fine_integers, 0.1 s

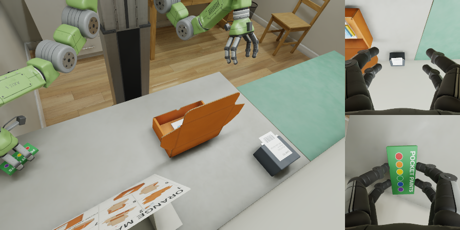R 448 -598 916, 1 -1 -100, 84 54 0, 45, tips 18 -30 146, 18 31 146, -18 31 146, -18 -30 146. L 487 292 1107, 50 4 -87, 1 100 5, 88, tips 18 52 146, 18 -52 146, -18 -51 147, -18 51 147. Base. Camera 910 -346 1554, -49 38 -78, 49 86 11
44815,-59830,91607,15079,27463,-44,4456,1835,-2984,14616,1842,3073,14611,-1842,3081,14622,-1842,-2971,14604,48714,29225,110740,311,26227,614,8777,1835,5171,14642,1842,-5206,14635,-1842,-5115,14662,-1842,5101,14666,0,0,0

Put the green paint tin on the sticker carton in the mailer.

46061,-53161,92012,10312,29644,-34,2960,1835,-1714,14265,1842,1190,14123,-1842,1183,14120,-1842,-1085,14117,48740,29343,110736,306,26218,577,8760,1835,5221,14643,1842,-5248,14636,-1842,-5067,14647,-1842,5065,14654,12,-4,1
